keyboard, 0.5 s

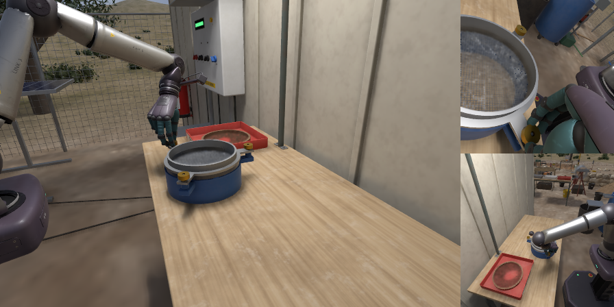R -189 261 743, 1 100 0, -21 0 -98, 17, tips 13 29 124, 23 61 126, 5 60 125, -10 43 56, -22 42 51. Base. Camera 1162, -2 39 92, 100 4 0

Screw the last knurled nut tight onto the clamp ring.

> r1 s1 e1 x15 thumb 1 0 0 middle 1 1 1
